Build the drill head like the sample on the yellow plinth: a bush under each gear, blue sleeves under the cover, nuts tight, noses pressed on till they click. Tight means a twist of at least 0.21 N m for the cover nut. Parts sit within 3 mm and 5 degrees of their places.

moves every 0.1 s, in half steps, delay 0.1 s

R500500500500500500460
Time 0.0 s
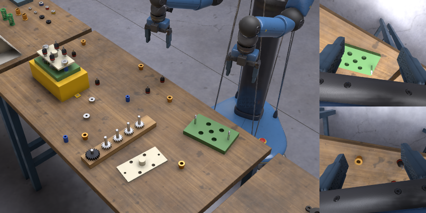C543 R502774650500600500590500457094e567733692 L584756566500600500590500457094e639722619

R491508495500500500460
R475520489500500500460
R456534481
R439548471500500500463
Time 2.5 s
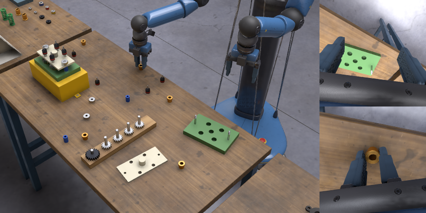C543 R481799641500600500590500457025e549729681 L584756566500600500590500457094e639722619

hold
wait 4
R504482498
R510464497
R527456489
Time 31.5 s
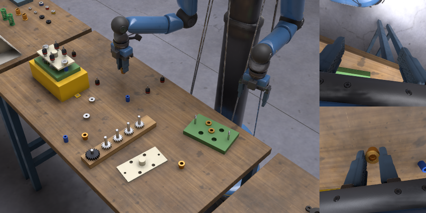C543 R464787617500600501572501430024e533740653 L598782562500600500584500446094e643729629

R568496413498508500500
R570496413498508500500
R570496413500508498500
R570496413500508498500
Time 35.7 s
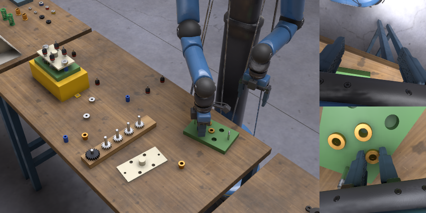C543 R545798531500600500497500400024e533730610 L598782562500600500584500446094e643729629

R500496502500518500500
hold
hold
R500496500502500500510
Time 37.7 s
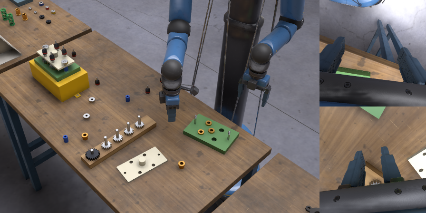C543 R512784540500600499512499401030e524734618 L598782562500600500584500446094e643729629

R406484548502472500500
R408484550500472500500
R411484555500472502500
R415484559500472502500
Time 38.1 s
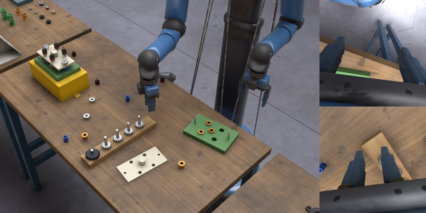C543 R492780551501600499533499406030e519736624 L598782562500600500584500446094e643729629

R421486560502474502500
R432492555502476502500
R451502541500482500500
R469510527500490500500
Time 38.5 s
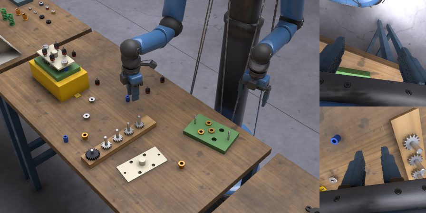C543 R474778564501600499551499414030e515737630 L598782562500600500584500446094e643729629

R487510513
R498504504
hold
hold
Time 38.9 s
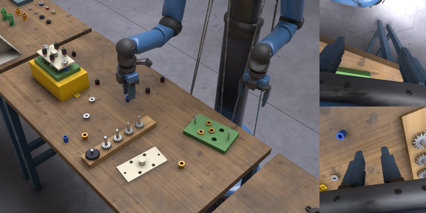C543 R472779566500600500553500415030e515737631 L598782562500600500584500446094e643729629

hold
R500500500500498500500 B500500501
B505502510
B514506527
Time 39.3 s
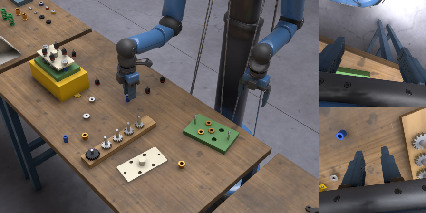C543 R473779565500600500554500416030e515737631 L598782562500600500584500446094e643729629

B523509544
B529512555
B530513558
B527512553
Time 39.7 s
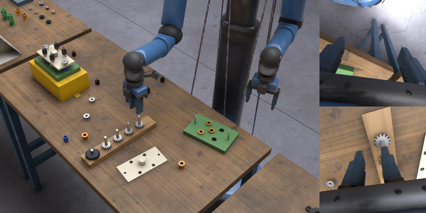C543 R482779539500600499565499424030e515737614 L607782554500600500591500458094e642729627

B521508541
B512504524
R499494512
hold
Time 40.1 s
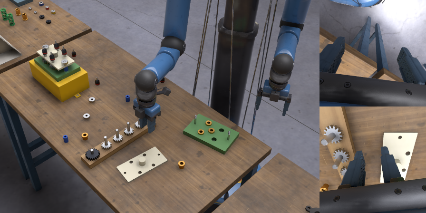C543 R492780519500600501573500431030e517737594 L615783547500600501595501468094e641729623

hold
hold
hold
hold
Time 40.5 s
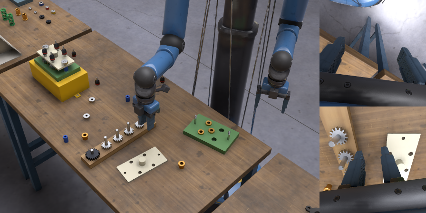C543 R491779522500600500572500431030e517737595 L614782549500600500595500468094e641729624

hold
hold
hold
hold
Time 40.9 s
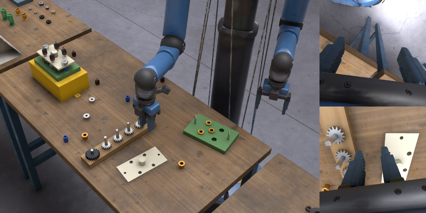C543 R492779521500600500572500431030e517737595 L614782549500600500595500468094e641729624

R477500504500496500512
R451500505500490500500
R425502506500486500500
R404502509500482500500
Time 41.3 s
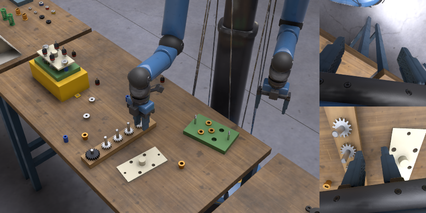C543 R484779522500600500576500435030e515737594 L614782549500600500595500468094e641729624

R394500514500480500500
R396500515500480500500
R398504513500480502500
R398508513500480502500
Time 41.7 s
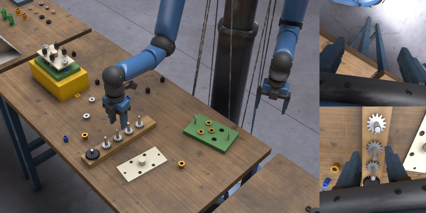C543 R462780525501600500585499447042e507734590 L614782549500600500595500468094e641729624

R400520511500480502500
R404532509500482502500
R410542510500484502500
R418544511500486502500
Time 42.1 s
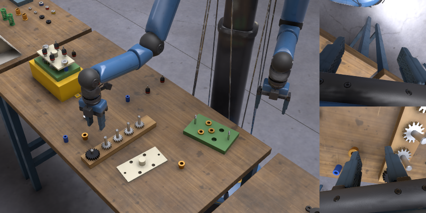C543 R440785527501600500592499460042e496730586 L614782549500600500595500468094e641729624

R443538508500490502500
R469528505500494502500
R490514501
hold
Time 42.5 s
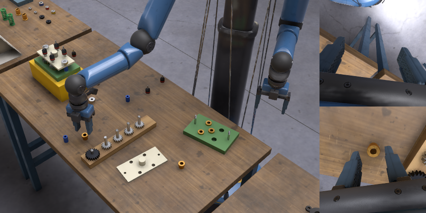C543 R429793529500600500594500466042e487725583 L614782549500600500595500468094e641729624

R500500498500500500500
R500500500
hold
R500502500
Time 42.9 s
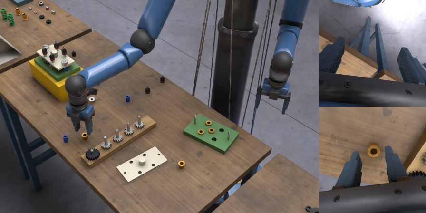C543 R429793529500600500594500466042e487725582 L614782549500600500595500468094e641729624

R502512496
R503522494
R502526496
R500524500
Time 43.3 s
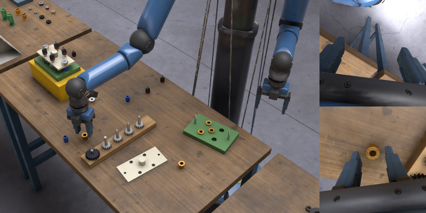C543 R429797528500600500594500466042e487724582 L614782549500600500595500468094e641729624

R500514502
R500504502
hold
R500500500500500500460
R500500500500500500460
R500498500500500500460
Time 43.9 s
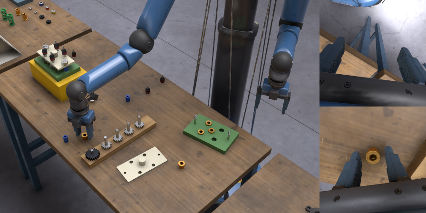C543 R429799528500600500594500466042e486724581 L614782549500600500595500468094e641729624

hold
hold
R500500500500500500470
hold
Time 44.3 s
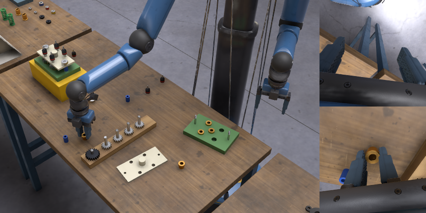C543 R429799528500600500594500466024e486724581 L614782549500600500595500468094e641729624

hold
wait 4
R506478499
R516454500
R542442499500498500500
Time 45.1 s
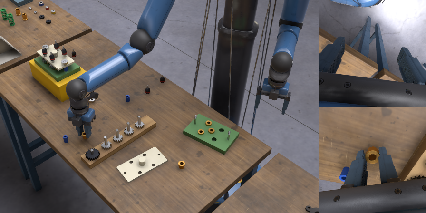C543 R430796528500600500594500466024e487724582 L614782549500600500595500468094e641729624

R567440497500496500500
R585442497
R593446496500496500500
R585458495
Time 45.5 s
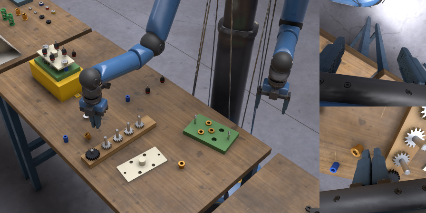C543 R445783527499600500595500468000e497730586 L614782549500600500595500468094e641729624

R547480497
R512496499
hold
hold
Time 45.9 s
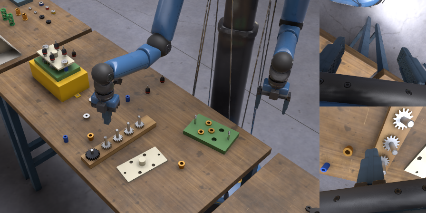C543 R454779527499600500595500469000e503733589 L614782549500600500595500468094e641729624

R486508500500500500540
R472516501500500500540
R452528501500500500540
R437540501500500498540
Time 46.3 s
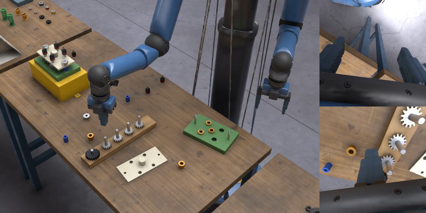C543 R449782527500600500595500469000e501732588 L614782549500600500595500468094e641729624

R436544501500500500540
R443544502500500500527
R464534502
R482522502
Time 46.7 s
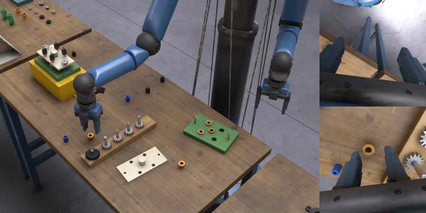C543 R436791527501600500595499469041e493728584 L614782549500600500595500468094e641729624

R494510501
hold
R500498500
hold
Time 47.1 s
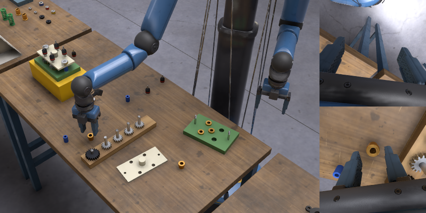C543 R435793527501600500595499469041e491727583 L614782549500600500595500468094e641729624

R500502500
R500514500
R502526500
R500526500
R500520500
